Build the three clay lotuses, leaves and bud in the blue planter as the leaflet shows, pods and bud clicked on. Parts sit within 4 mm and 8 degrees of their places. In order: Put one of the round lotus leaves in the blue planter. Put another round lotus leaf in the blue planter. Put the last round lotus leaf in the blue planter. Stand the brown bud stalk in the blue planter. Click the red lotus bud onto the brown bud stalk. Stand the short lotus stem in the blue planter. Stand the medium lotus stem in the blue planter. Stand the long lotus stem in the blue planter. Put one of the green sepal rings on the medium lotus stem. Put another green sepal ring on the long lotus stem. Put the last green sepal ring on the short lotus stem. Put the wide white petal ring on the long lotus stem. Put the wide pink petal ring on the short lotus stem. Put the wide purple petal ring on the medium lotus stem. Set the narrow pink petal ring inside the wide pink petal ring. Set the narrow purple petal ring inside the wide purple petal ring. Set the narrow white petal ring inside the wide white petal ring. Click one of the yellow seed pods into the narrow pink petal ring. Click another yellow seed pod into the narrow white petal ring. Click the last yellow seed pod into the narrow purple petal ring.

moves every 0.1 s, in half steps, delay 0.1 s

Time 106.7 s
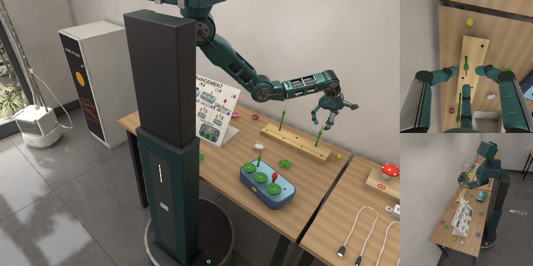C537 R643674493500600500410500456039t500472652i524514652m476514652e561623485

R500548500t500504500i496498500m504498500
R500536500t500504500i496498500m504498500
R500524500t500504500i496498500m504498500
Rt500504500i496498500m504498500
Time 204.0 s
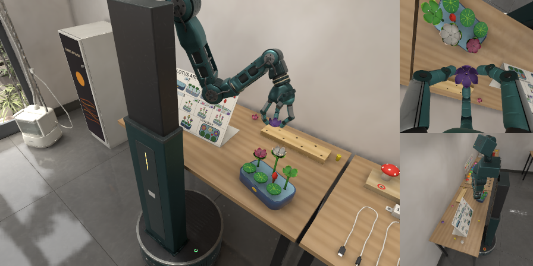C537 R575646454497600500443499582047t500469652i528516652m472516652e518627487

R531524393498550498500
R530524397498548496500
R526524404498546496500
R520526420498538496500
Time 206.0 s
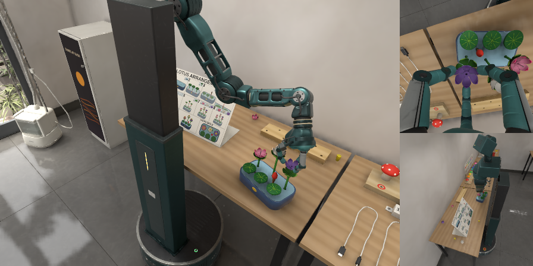C537 R584666421500600500495500600047t500469652i528516652m472516652e528618473

R500524500
R498520500
R498514502
R500508500
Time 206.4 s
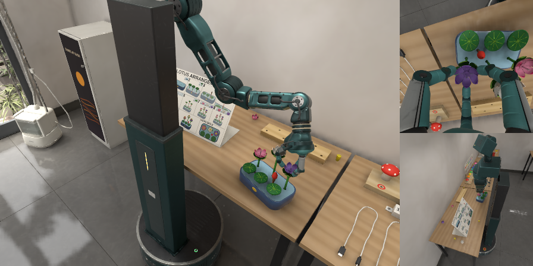C537 R584670421500600500495500600047t500469652i528516652m472516652e528618473

hold
hold
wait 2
R500498502t500504499i495497499m505497499
Rt500501500i499500500m501500500
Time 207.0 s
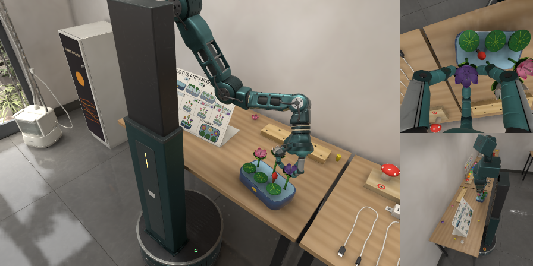C537 R584671421500600500495500600047t500469652i528516652m472516652e528618473

R500498500t500499500i501500500m499500500
R500498500t500498500i501501500m499501500
R500492500t500498500i502501500m498501500
R500484500t500497500i502501500m498501500
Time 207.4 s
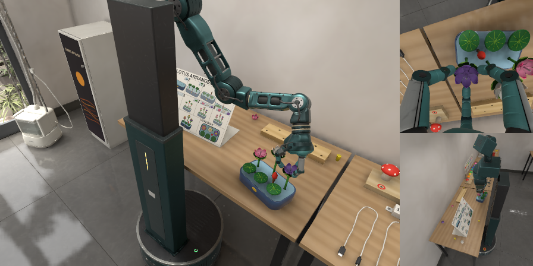C537 R584670421500600500495500600051t500466652i530517652m471517652e528618473

R498466500t500494500i505503500m495503500
R498450504500498500500
R497442514500492502500
R498444526500484502500
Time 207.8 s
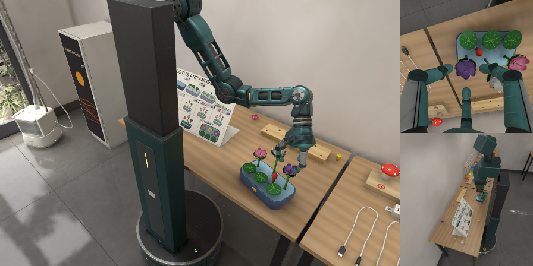C537 R584660422500600500492500600062t500460652i534520652m466520652e528618473

R498456544500478504500
R499472564500476504500
R501490584498476502500
R500504598500478500500
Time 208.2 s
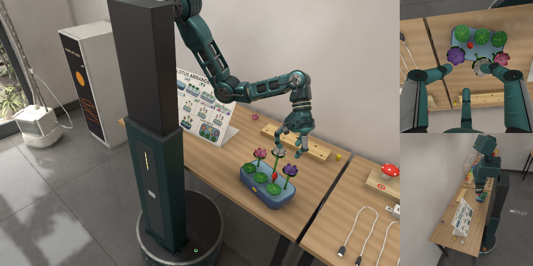C537 R584654435498600499475501597063t500460652i535520652m466520652e526621480

R501514606500482500500
R501522608502484498500
R499528608502486498500
R497532607502486498500
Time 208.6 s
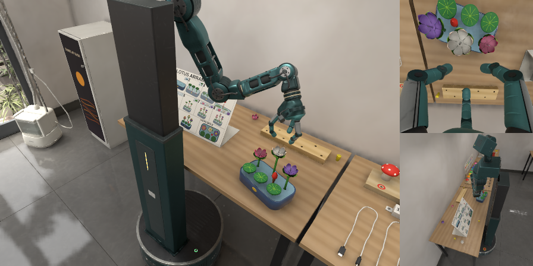C537 R584658458500600499463501593063t500460652i535520652m466520652e519627491

R499534604502484500500
R501536606502482500500
R501536604502480500500
R499538604502480500500
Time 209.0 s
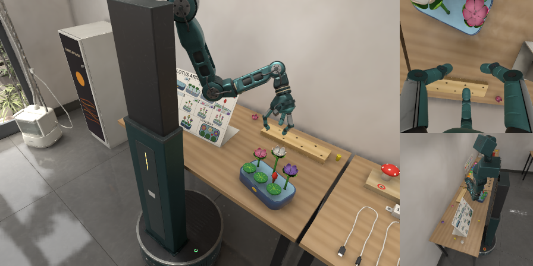C537 R584665481500600499451501587063t500460652i535520652m466520652e513630499

R499538606502482500500
R499538606502482500500
R499536604500482500500
R499536604500484500500
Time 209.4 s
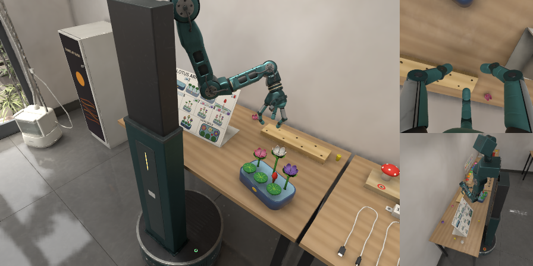C537 R583674504500600499440501580063t500460652i535520652m466520652e510631505

R499536604502484500500
R499538604502482500500
R497538605502482500500
R497538605502482502500
